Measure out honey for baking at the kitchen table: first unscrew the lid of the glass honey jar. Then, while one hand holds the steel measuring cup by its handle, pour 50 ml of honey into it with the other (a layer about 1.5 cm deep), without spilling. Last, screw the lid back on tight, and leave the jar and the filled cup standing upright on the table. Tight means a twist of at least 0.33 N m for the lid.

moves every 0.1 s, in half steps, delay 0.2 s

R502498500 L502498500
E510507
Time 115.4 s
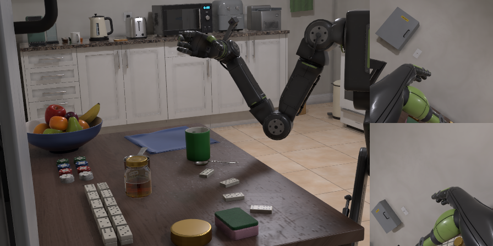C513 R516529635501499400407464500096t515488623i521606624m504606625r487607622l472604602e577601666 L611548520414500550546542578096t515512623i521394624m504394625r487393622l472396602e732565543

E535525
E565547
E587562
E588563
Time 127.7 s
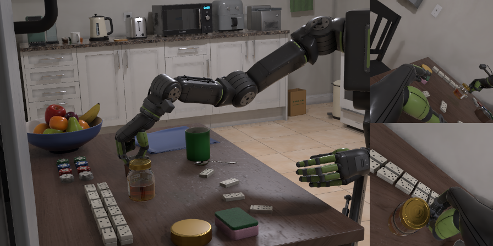C513 R466603578500600500403500475000t516542619i521549623m505539618r491541557l479540552e543565639 L575597549412519544547511588096t515512623i521394624m504394625r487393622l472396602e703590559

Rt503522489i494480491m499495498r499501498l500501499
Rt502514493i496486493m499500500r500501498l500501498
Rt501507497i497490496m500503503r500501498
Rt500501500i499494498m500507505r500501498l500501498
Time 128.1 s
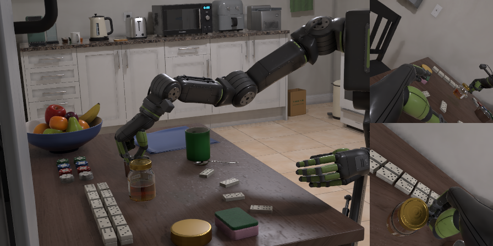C513 R466603579500600500403500475000t516543619i523547624m504533617r490542556l478541551e543565639 L575597549412519544547511588096t515512623i521394624m504394625r487393622l472396602e703590559

R503496503t499497501i500497499m501509506
R503492503t498487503i503510503m502519508r500499502l500499501
R502486505t497471503i503531505m500538509r500498505l501498505
R501480507t497461502i503544502m499551506r500498510l501497510
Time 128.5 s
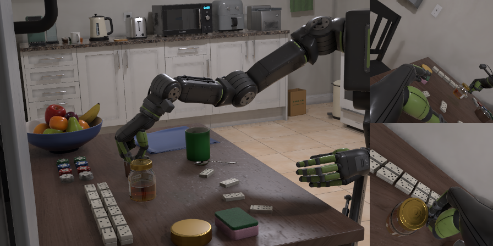C513 R466603579500600500403500475000t516540621i524546624m505536619r490543554l478542549e543565639 L575597548412519544547511588096t515512623i521394624m504394625r487393622l472396602e703590559

R501478507t499469500i500536499m500535500l501498509
R501476503m500523497
R502472501t501495500i498512497r500500502
R504472500i498510497r500500502
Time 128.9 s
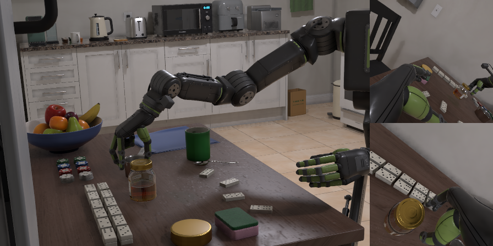C513 R466600580500600500403500475063t514505624i527583629m505583628r490540563l479539557e543564640 L575597548412519544547511588096t515512623i521394624m504394625r487393622l472396602e703590559

R505472498i499508497r500500502
R507476494i500506497m501500500
R509480491
R513488486t500501501i500502498
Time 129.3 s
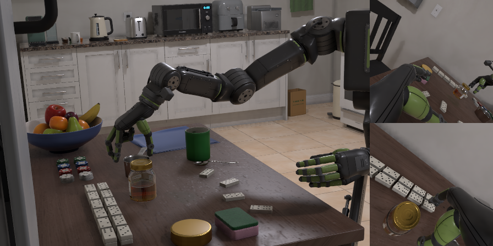C513 R466595579500600500403500475077t515500624i524592628m505593625r490540565l479539559e542563639 L575597549412519544547511588096t515512623i521394624m504394625r487393622l472396602e703590559

R514494482i499498499
R514498484t500501500
R513496486
R513496486
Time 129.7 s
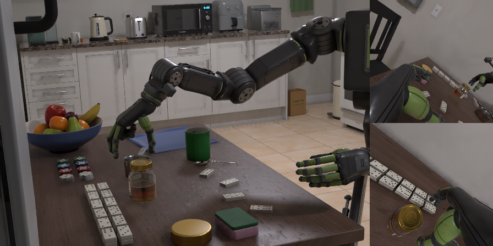C513 R468593576500600500403500475078t515501625i524595626m506592625r490540566l479539559e542562637 L575597549412519544547511588096t515512623i521394624m504394625r487393622l472396602e703590559

R512496488
R511498490
R511496490
R510496491
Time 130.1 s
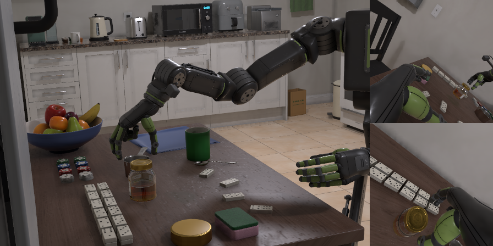C513 R470593573500600500403500475076t515501624i523592626m506592625r490540566l479539559e543562635 L575597548412519544547511588096t515512623i521394624m504394625r487393622l472396602e703590559

R510496493
R508498492
R508500492
R506504496
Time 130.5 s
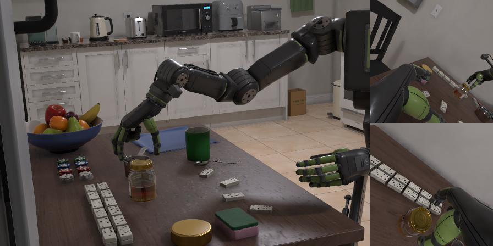C513 R471593571500600500403500475076t515501624i523592626m506592625r490540566l479539559e544562634 L575597549412519544547511588096t515512623i521394624m504394625r487393622l472396602e703590559

R504510500
R504514502
R504516502
R502514501
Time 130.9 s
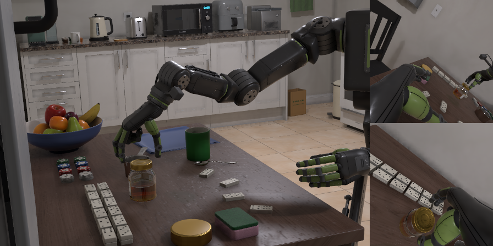C513 R472594570500600500403500475076t515501624i523592626m506592625r490540566l479539559e544563633 L575597548412519544547511588096t515512623i521394624m504394625r487393622l472396602e703590559

R502510501
R502506501
R503504503
hold
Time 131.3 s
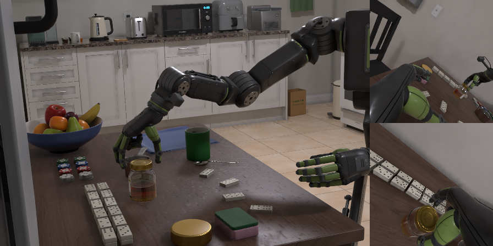C513 R472598570500600500403500475076t515501624i523592626m506592625r490540566l479539559e545564634 L575597548412519544547511588096t515512623i521394624m504394625r487393622l472396602e703590559

hold
R502496501
hold
Rt500506500i500496500m500495500
hold
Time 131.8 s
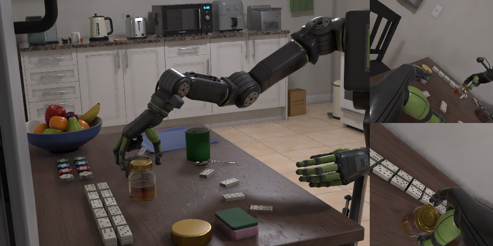C513 R472599570500600500403500475076t515501624i523592626m506592625r490540566l479539559e545565634 L575597549412519544547511588096t515512623i521394624m504394625r487393622l472396602e703590559

Rt500506500i500496500m500495500
Rt500505500i500496500m500495500
Rt500505500i500496500m500495500
Rt500505500i500496500m500495500
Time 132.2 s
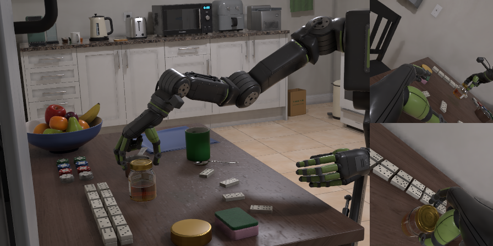C513 R472599570500600500403500475066t515507624i523588626m506587625r490540566l479539559e545565634 L575597548412519544547511588096t515512623i521394624m504394625r487393622l472396602e703590559

Rt500505500i500496500m500495500
Rt500499500i500496500m500495500
Ri500496500m500495500
Ri500495500m500495500
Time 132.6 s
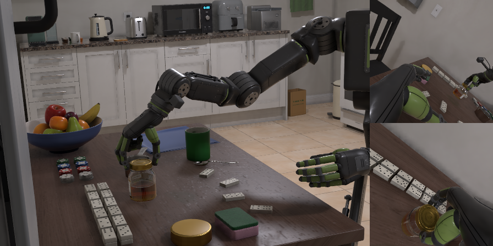C513 R472599570500600500403500475056t515511624i523583626m506581625r490540566l479539559e545565634 L575597549412519544547511588096t515512623i521394624m504394625r487393622l472396602e703590559

Ri500495500m501500500
Ri500499500m500501500
Rt501520498i500493499m500491498r500500499l500500499
Rt503537493i499483497m499482495r500500497l500500497
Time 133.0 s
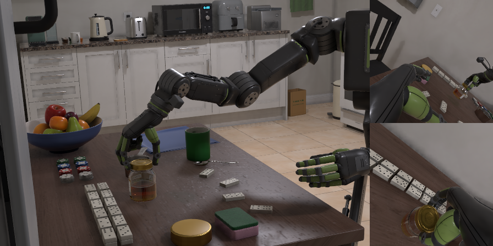C513 R472599570500600500403500475055t515509624i523579626m506579626r490540566l479539559e545565634 L575597548412519544547511588096t515512623i521394624m504394625r487393622l472396602e703590559

Rt504548486i498476495m499476492l501500497
Rt504546486r500500497
Rt505547484i497474494m500475491r500500497l501501498
Rl501501498
